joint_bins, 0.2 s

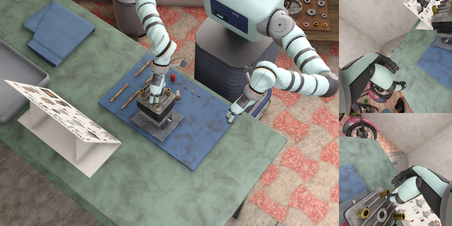R joints 125 32 -86 63 -112 79 -158, 639 38 271, 0 0 -100, 96 29 0, 27, tips 13 19 105, 18 59 105, 3 59 105. L joints 79 82 -30 105 117 -106 65, 538 306 286, 0 1 -100, -99 17 0, 34, tips 13 -16 104, 17 -63 105, 4 -63 105. Torso joints 177. Base. Camera 1276 623 1719, -37 -31 -87, -62 79 -2

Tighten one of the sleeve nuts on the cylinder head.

133 123 119 127 118 137 155 87 128 128 128 128 128 128 128 128 128 128 128 128 128 128 128 128 108 128 128 128 128 128 128 128 128 128 128 128 128 128
